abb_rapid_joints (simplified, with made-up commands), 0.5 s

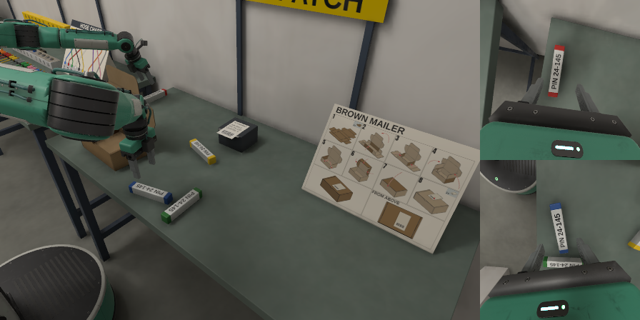R joints 92 71 -123 122 73 -63 -55, 429 -369 122, 1 1 -100, 94 33 1, 66. L joints 71 21 -80 50 62 -64 36, 834 218 119, 34 2 -94, 7 -100 1, 67. Torso joints 726. Base. Camera 34 -1159 758, 58 56 -59, 68 -73 -1
T_ROB_R: MoveAbsJ [92.4,71.3,-123.1,121.6,73.1,-63.2,-55.3], v10, fine, tool0;
T_ROB_R: g_MoveTo 66.5;
T_ROB_L: MoveAbsJ [70.5,20.9,-79.7,50.1,62.4,-63.8,36.3], v10, fine, tool0;
T_ROB_L: g_MoveTo 67.2;
Set_torso [725.9];
Set_base [0.0,0.0,0.0];

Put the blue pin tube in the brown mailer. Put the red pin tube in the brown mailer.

T_ROB_R: MoveAbsJ [79.9,65.7,-122.3,113.7,65.5,-54.3,-52.1], v200, fine, tool0;
T_ROB_L: MoveAbsJ [64.8,15.6,-78.7,37.2,61.2,-55.3,32.4], v200, fine, tool0;
Set_base [-0.1,0.1,0.0];
